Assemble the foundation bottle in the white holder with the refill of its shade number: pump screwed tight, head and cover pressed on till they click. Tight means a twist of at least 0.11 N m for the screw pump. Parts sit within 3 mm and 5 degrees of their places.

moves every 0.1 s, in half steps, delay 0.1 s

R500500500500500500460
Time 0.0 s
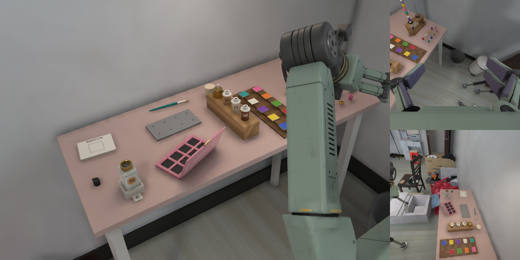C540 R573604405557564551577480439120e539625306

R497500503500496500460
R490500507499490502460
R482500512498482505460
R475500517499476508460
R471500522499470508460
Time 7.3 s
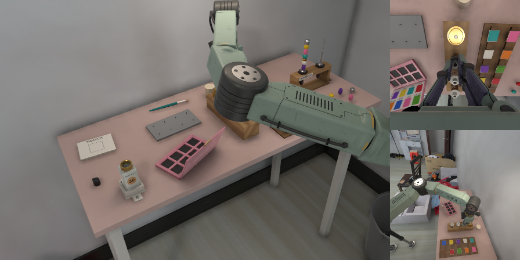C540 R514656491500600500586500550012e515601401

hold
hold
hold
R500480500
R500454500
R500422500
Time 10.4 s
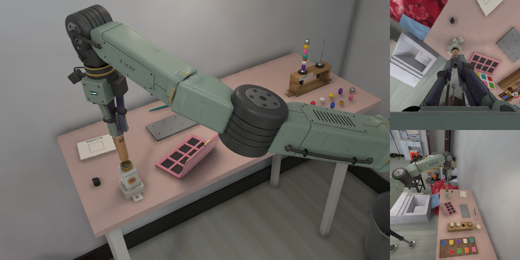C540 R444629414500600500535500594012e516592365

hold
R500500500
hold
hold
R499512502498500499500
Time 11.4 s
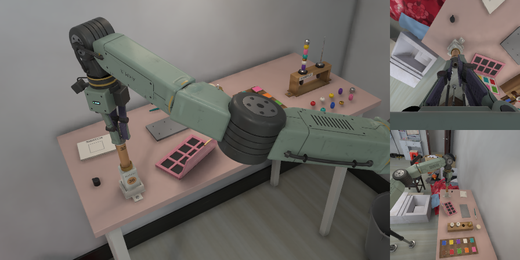C540 R444638414500600499535501594012e515596363

R500564500500500500500
R501562498
R500556500
R500544500
R500526500
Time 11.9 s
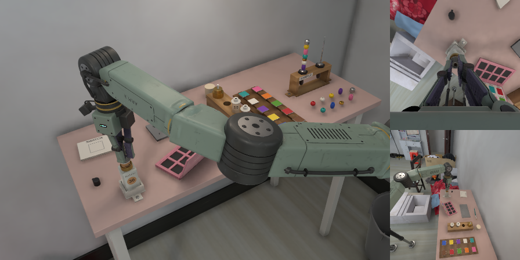C540 R444653414500600499535501594012e514603359

R500512500
hold
R500500500
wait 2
R500500500500500500515
hold
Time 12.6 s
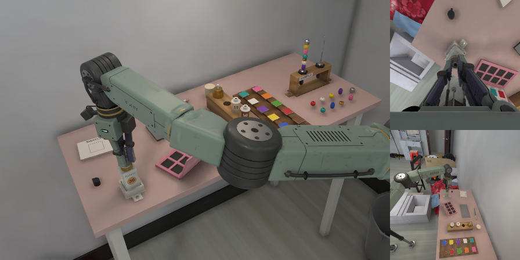C540 R444654414500600499535501594013e514603359

hold
hold
hold
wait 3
R500482500
R503460503500500500523
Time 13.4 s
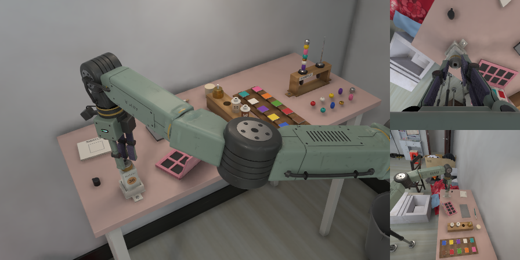C540 R444654414500600499535501594027e514603359

R515438520500496500500
R530434540500490500500
R547452567500484500500
R559482583500480500500
R563500589500480500500
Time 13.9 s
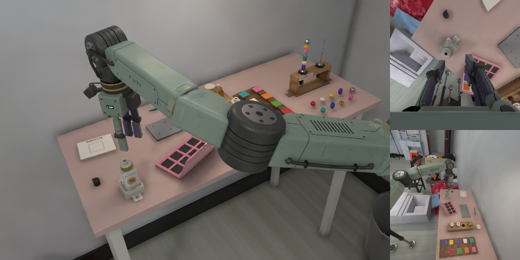C540 R451641424500600499527501596050e515596364

R565502590500478500500
R565500590500478500500
R565500590501478498500
R565502590501480498500
R565502590500480500500
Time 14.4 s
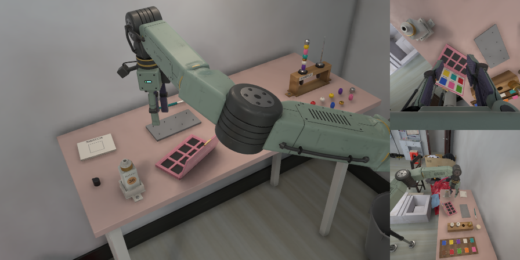C540 R468641447500600499507501600050e515593373

R566502593502478501500e498498554
R566502593503478499500e499502556
R565502590503478499500
R565502590500480500500
R567500591500480500500
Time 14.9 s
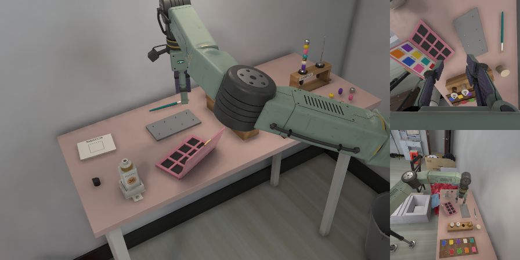C540 R485642471500600499488501599050e515592389

R566500593500478500500
R563500589502478501500
R565502590502478501500
R558514581502480501500
R551528571503482499500
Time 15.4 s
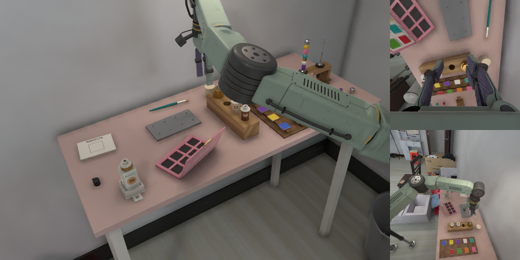C540 R502642495500600499469501595050e520592409

R532542545
R516546523
R504534506
R500518500500500500500
R498506499
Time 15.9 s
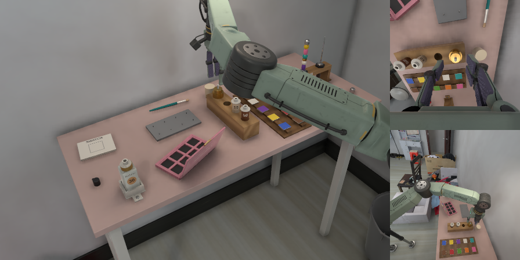C540 R508651503500600500463500593050e521596414

R500504500
R500502500
hold
hold
R500514500
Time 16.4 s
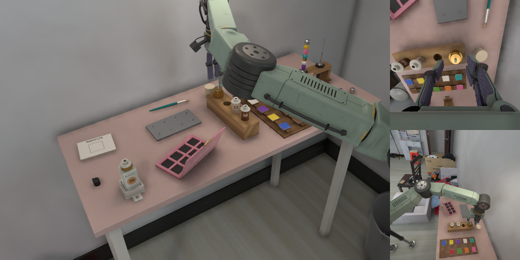C540 R508652503500600500463500593050e521596414

R499528502
R499542502
R502546501
R500544500
R500536500
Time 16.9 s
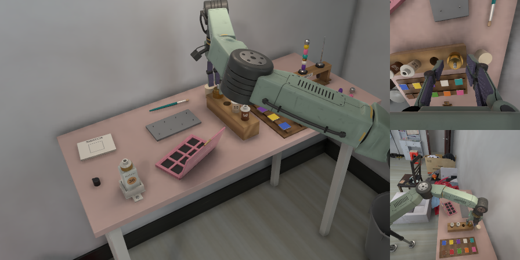C540 R508662503500600500463501593050e519601414

R500522500
R500510500
hold
hold
R500500500500500500460
R500500500500500500460
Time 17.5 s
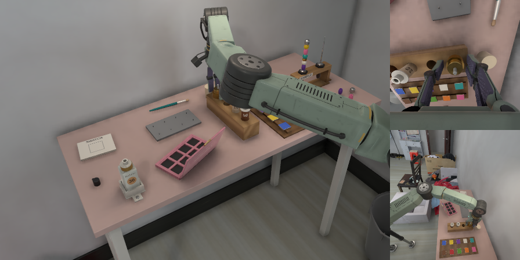C540 R508665503500600500463500593050e519602414

R500500500500500500460
R500500500500500500460
R500500500500500500490
R500500500500500500490
R500500500500500500490
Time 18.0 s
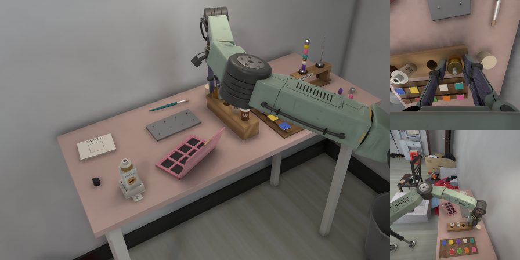C540 R508665503500600500463500593036e519602414

hold
hold
hold
R500482500
R500458500
R500426500
